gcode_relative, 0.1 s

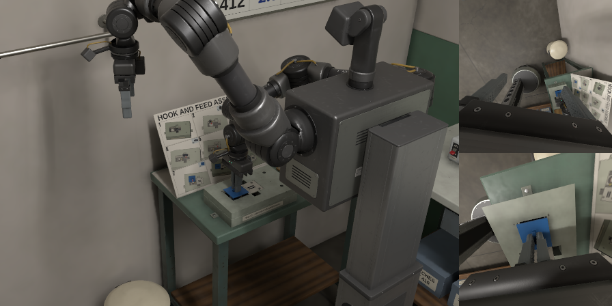R 447 79 77, 0 0 -100, 100 -2 0, 7. L 344 495 548, 0 0 -100, 86 -51 0, 110. Base. Camera -824 1043 1169, 69 -51 -52, -58 -81 2

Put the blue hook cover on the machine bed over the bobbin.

T1 G91 G1 X0.1 Y-0.1 Z-1.9 A0.0 B0.0 C0.0 S4.8
